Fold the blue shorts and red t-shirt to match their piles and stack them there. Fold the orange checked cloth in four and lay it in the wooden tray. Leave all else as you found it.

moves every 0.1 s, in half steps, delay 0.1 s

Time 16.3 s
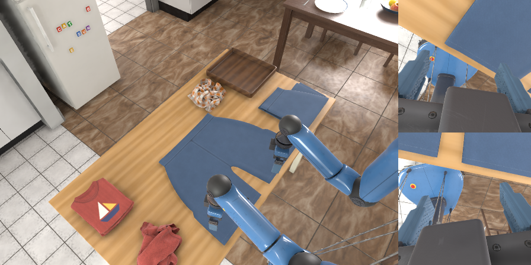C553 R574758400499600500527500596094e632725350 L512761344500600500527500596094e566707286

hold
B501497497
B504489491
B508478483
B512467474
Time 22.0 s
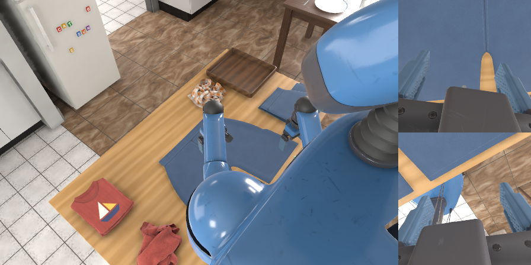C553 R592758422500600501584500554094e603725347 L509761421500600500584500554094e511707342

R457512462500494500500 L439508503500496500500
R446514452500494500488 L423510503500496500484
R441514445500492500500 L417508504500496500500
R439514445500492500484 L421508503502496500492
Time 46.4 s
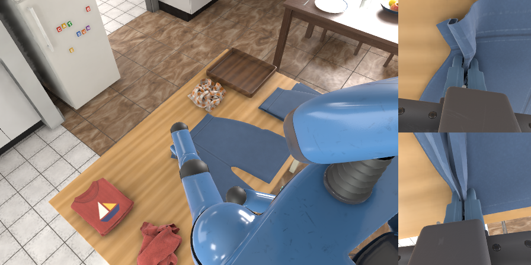C553 R529805355499600500567501574007e608754345 L475805431500600501578500563009e493712361

R504510501
hold
R504508503
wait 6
R506498503496500501500 L502498500500500502500
R508486503491500505500 L502490500499500504500
R505468505486502510500 L502482502499500508500
R506456503482502516500 L502472502499502510500
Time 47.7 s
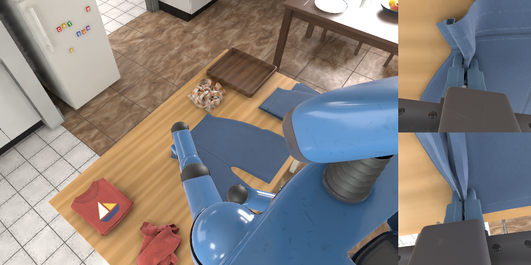C553 R530804356497600497567504574007e610754344 L475804431498600500578501563008e494716359

R508456503480500515500 L504472503500502512500
R507460505480500515500 L506476503500500512500
R505464507480502515500 L505478505498500512500
R507466507480502515500 L505480507498500512500
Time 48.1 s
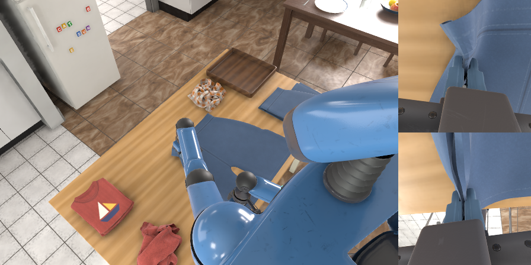C553 R531794357485597482566523572007e613754342 L476798432490599500578508563008e498721356

R509468507480500515500 L505480509498500514500
R509470507480500515500 L507482507498502516500
R509472509480502515500 L509482507498502516500
R511474510480502515500 L509484507498502514500
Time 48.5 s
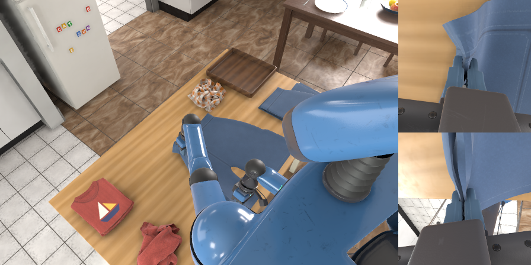C553 R533787359474591467562542566007e615753339 L477794434479598499577517562008e501720357

R511476510480500515500 L509486509498502516500
R511478510482500514500 L509488509496502516500
R509484509484500512500 L509490509496502514500
R505490507489500508500 L507494507499502510500
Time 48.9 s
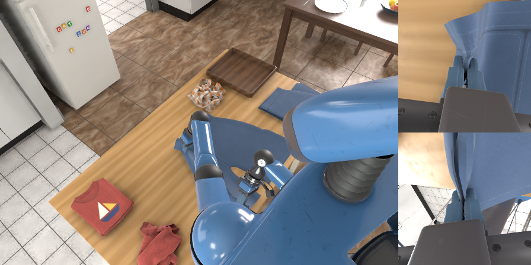C553 R535781361463581454557558558007e614753336 L479791436468595497575527560008e505717360

hold
R500498500498500502500
hold
hold
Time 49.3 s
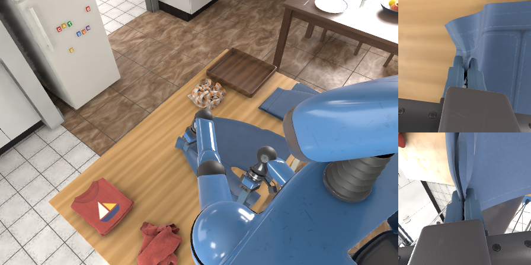C553 R536780362460577450554564555007e613753335 L480790437464593496574531559009e507715362

hold
hold
hold
hold
B500498501
